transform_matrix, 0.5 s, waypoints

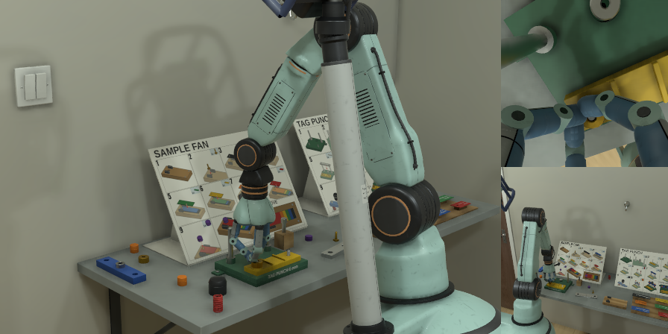R 312 69 51, 2 1 -100, -85 -53 -2, 3, tips 0 -6 139, 10 -4 140, -9 -6 137. Base. Camera -838 1209 685, 69 -68 -25, -70 -71 0
matrix: 0.533 -0.846 0.017 0.312 -0.846 -0.533 0.006 0.069 0.004 -0.017 -1.000 0.051; gripper: 0.003; thumb: 0.000 -0.006 0.139; index: 0.010 -0.004 0.140; middle: -0.009 -0.006 0.137
base: 0.000 0.000 0.000

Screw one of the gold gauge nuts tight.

matrix: 0.532 -0.847 0.006 0.306 -0.847 -0.532 0.006 0.070 -0.001 -0.008 -1.000 0.063; gripper: 0.034; thumb: 0.000 -0.024 0.147; index: 0.022 0.013 0.147; middle: -0.023 0.013 0.147
